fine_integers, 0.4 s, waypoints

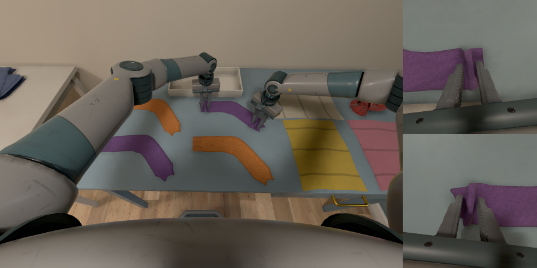R 607 -283 834, 0 0 -100, 79 61 0, 28. L 728 -22 835, 0 0 -100, -8 100 0, 24. Base. Head 0 58. Camera 124 -2 1511, 53 0 -85, 0 -100 0
60679,-28308,83427,13812,28205,61,2792,72848,-2181,83453,-1301,31340,-34,2396,0,0,0,4,10115

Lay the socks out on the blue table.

61157,-27982,83087,13805,28198,14,1459,72911,-2956,83119,-1304,31357,-18,1524,-21,-11,-7,23,10109
